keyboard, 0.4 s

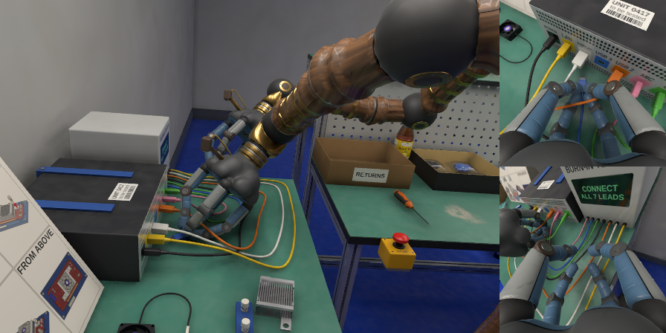R -46 393 927, -55 56 -62, 11 78 61, 36, tips 0 -28 179, 28 0 179, 0 27 179, -27 0 179. L -83 432 672, -60 70 -40, -80 -50 32, 9, tips 0 15 179, 15 0 179, 2 -14 178, -14 2 178. Camera 454, 3 39 92, 100 -8 0

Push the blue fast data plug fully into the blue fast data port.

L> f1 s1 x9 thumb 0 -3 -2 index -5 0 -3 middle 0 5 -2 ring 5 0 -3
